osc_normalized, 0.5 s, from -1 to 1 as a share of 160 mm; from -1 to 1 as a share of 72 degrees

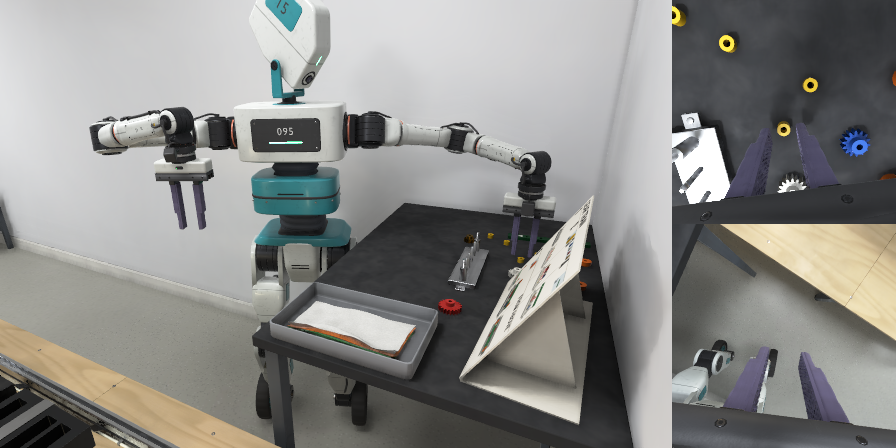R 382 -204 182, 0 -1 -100, 4 -100 1, 40. L 183 687 36, 0 0 -100, 36 93 0, 32. Base. Camera 1315 287 538, -93 -12 -35, -11 99 -3

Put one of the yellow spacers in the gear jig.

[0.000, 0.000, 0.000, 0.000, 0.000, 0.000, 0.38, -0.001, 0.001, -0.120, 0.000, 0.000, 0.000, 0.49, 0.000, 0.000, 0.000]
